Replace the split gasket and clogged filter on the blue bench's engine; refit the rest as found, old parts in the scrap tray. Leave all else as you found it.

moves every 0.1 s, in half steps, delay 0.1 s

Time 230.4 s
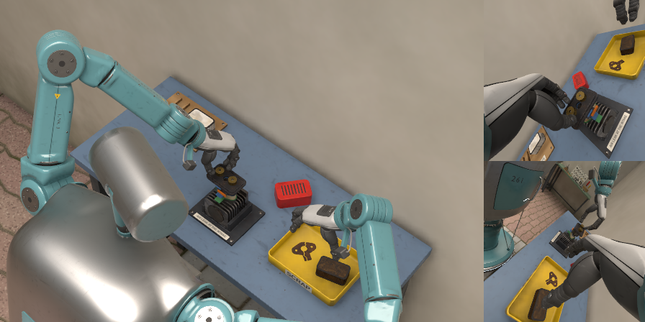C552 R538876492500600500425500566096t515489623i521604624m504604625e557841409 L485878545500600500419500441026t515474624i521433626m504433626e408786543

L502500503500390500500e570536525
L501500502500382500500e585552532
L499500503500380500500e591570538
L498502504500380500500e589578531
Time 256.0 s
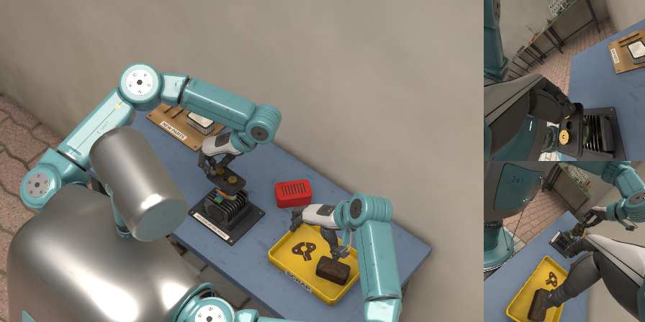C552 R538876492500600500425500566096t515489623i521604624m504604625e557842409 L484881547500600500599500486000t525456621i522447625m503443626e443822557

hold
Lt493488495m501509496
Li499513495
Lm501509496
hold
Li500513494
hold
hold
Lt493488495
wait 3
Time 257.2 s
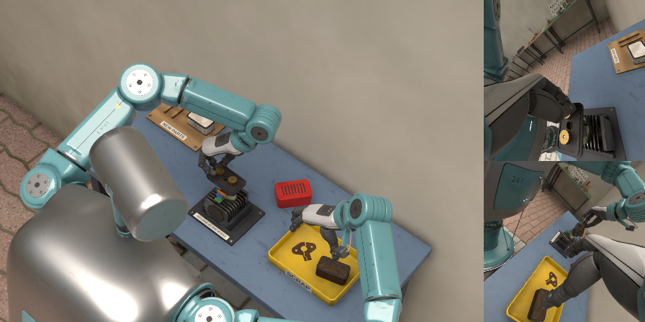C552 R538876492500600500425500566096t515489623i521604624m504604625e557842409 L484881547500600500599500486000t525456622i522447625m503443626e443822557

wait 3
L505500494499504498500t495488495
L505500494499506498500t494492497i498509496m501507497
Lt492504500i499499499m501499498
L504496495500496500500t490515502i500489500m500491499
L503492493500482500500t490518503i500487500m500490499e502496496
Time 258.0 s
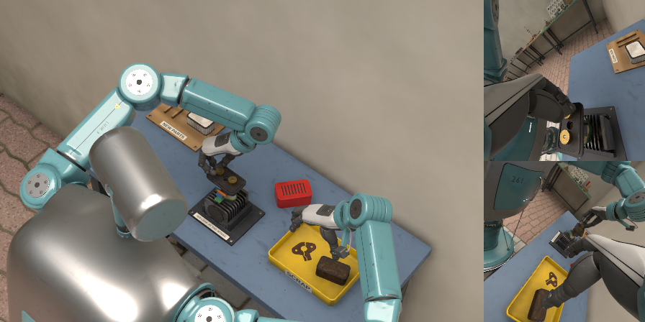C552 R538876492500600500425500566096t515489623i521604624m504604625e557842409 L484881547500600500599500484000t525456621i521445625m504441626e443822557

L503486493500472500500t489513504i500495501m500498500e501492494
L501480494500478500500t489515502i500495500m500497500e499484491
L498472501500484500500t494513500i500492500m500493500e497474488
L497472517500466500500t500514499i500486500m500486500e491480497
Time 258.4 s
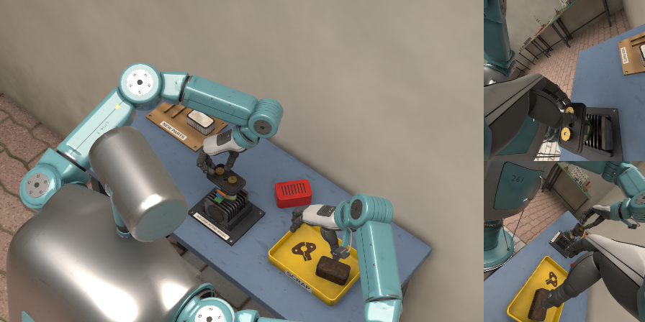C552 R538876492500600500425500566096t515489623i521604624m504604625e557842409 L485877546500600500600500500023t513474625i521436625m504435625e443819555

L494474531500440500500t502514499i500483500m500483500e485492510
L490480543500414500500t503512500i500485500m500485500e472504526
L490484553500398500500e460516541
L488490557500390500500
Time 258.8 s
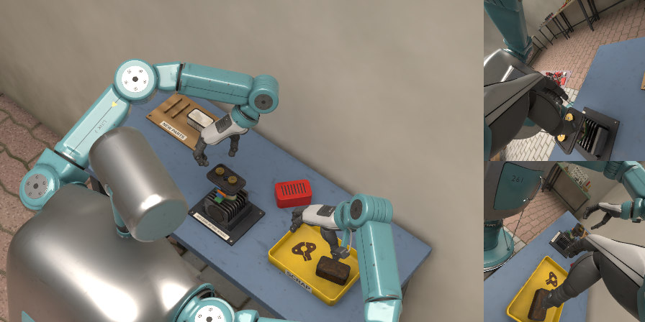C552 R538876492500600501425499566096t515489623i521604624m504604625e557842409 L483872553500600501588500547058t514490624i521417625m504416625e437819560

L488492557500388500500
L488492557500388500500e422516553
L488496557500390500500e412526555
L488500557500390500500e400536556
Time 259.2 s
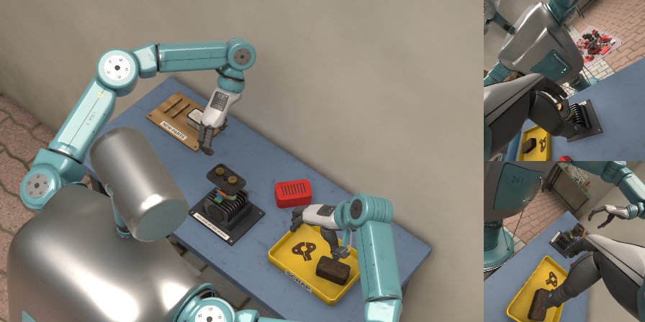C552 R538875492500600501425499566096t515489623i521604624m504604625e557842409 L481870564500600500535500594064t515493624i521414625m504414625e426822568

Re500502500 L487502559500388500500e394540547
L487500559500388500500e390524531
L486504558500388500500
L487506559500388500500
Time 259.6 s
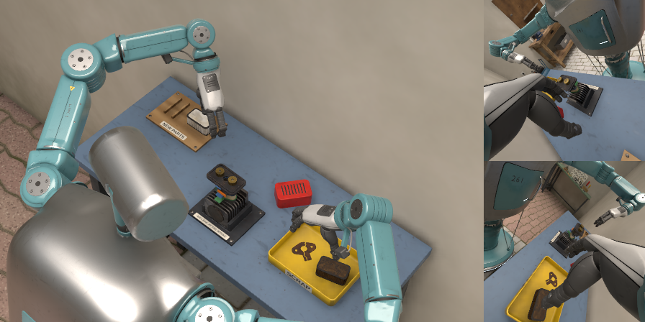C552 R538876492500600500425499566096t515489623i521604624m504604625e557842409 L478871578499600500446499584064t515493624i521414625m504414625e399828579

L488510561499388498500e410488496
L488512564499388498500e421476486
L488516564500388500500e443470483
L487522562500392500500e462462480
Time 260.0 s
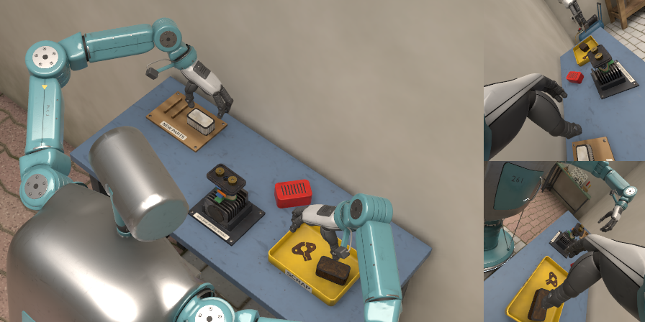C552 R538876492500600500425499566096t515489623i521604624m504604625e557842409 L475873591499600500402500518064t515493624i521414625m504414625e383824577

L488528564502396499500e487458480
L486540568502400499500e504480492
L486554572501404502500e517518510
L487572567501428502500e521552524
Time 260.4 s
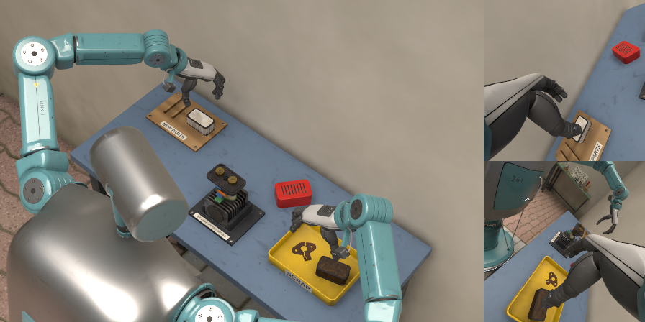C552 R538876492500600501425499566096t515489623i521604624m504604625e557842409 L473880605500600499416500446064t515493624i521414625m504414625e383821575

L491586554503458501500e514572527
L492580534503482501500e507560522
L497562517e507536510
L499534506
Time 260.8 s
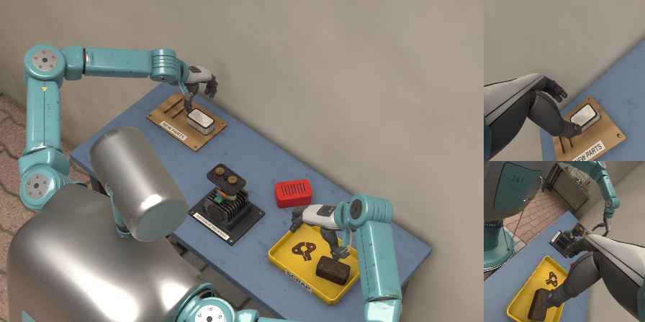C552 R538876492500600500425500566096t515489623i521604624m504604625e557842409 L471896614500600500434500425064t515493624i521414625m504414625e385833580

L500516500
hold
hold
hold
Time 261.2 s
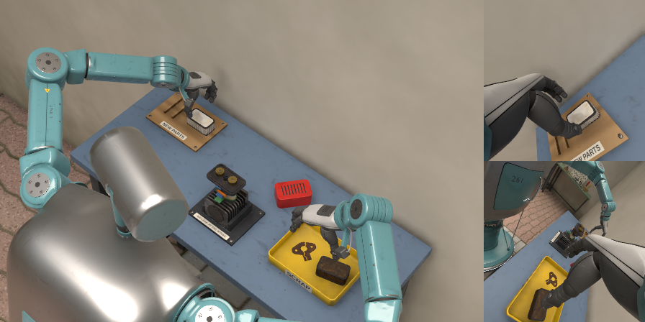C552 R538876492500600501425499566096t515489623i521604624m504604625e557842409 L471899615500600500434500425064t515493624i521414625m504414625e385834580

hold
L500514500
L500532500
L498546501
L500548500
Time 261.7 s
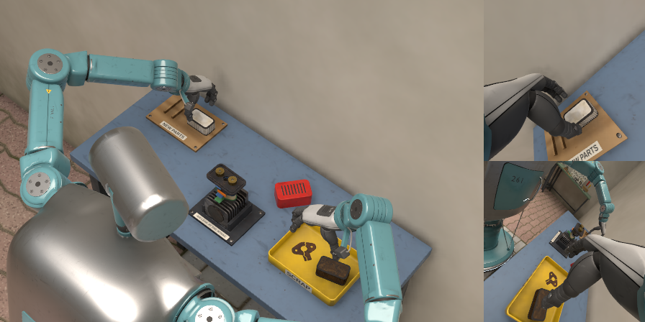C552 R538876492500600500425499566096t515489623i521604624m504604625e557842409 L471904615500600500434500425064t515493624i521414625m504414625e386835580

L500542500
L500534500t500497500i500503500m500503500
L500528500t500494500i500505500m500505500
L500522500i500505500
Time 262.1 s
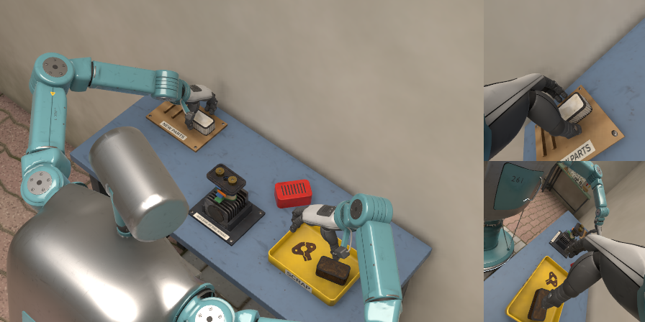C552 R538876492500600500425500566096t515489623i521604624m504604625e557842409 L471913615500600500434500425059t515490624i521417625m504416625e387840581

L500512500t500499500i500501500m501500500
Lt500495500i500504500m500502500
Lt500499500i500501500
Lt500496500i500503500m500502500
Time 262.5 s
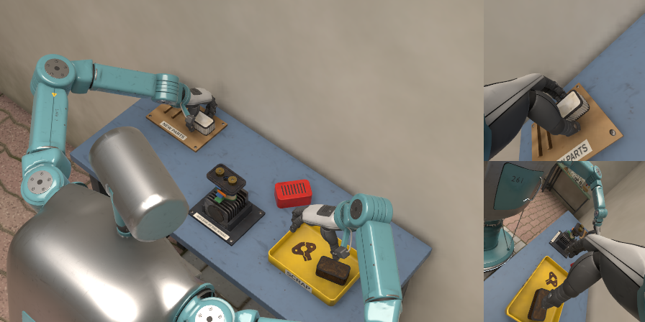C552 R538876492500600500425499566096t515489623i521604624m504604625e557842409 L471914615500600500434500425051t515486625i521420625m504419625e387841581

Lt500490499i500507500m500504500
Lt500496500i500505500m500505500
Lt500496500i500505500m500505500
Lt500497500m500505500
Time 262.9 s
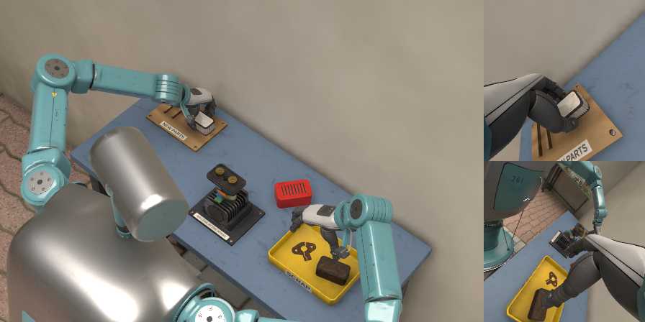C552 R538876492500600500425499566096t515489623i521604624m504604625e557842409 L471914615500600500434500425041t515481624i521425625m504424625e387841581

Lt500501500i499500500m500505500
Lm500505500
Lt500496500i500503500m500501500
Lt501486498i500508499m500501499
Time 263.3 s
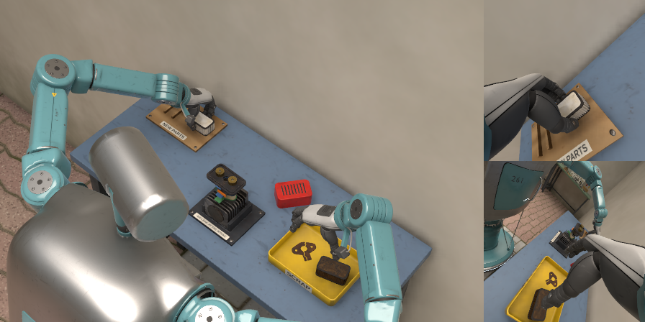C552 R538876492500600500425499566096t515489623i521604624m504604625e557842409 L471914615500600500434500425040t515482624i521426625m504428625e387841581

Lt501479495i500513497m500503498
Lt501480495m500505498
Lt501480495i500514497m500508498
hold
